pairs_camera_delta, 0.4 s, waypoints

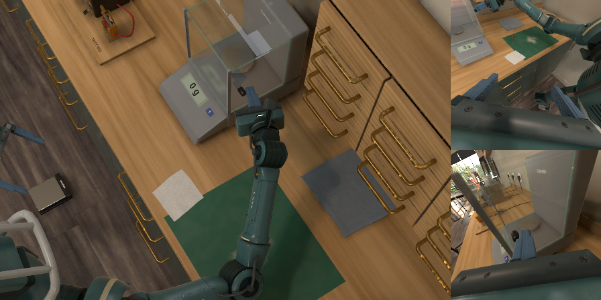R 62 -141 1780, -20 -72 66, 98 -19 9, 0. L -444 35 1647, 80 36 48, -25 93 -28, 110. Camera 2667, 0 -41 -91

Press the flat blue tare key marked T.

R: position x=-11 y=+27 z=-11 rotation rx=-5.4 ry=+1.7 rz=+5.1 grip=+4 | L: position x=+0 y=+0 z=+0
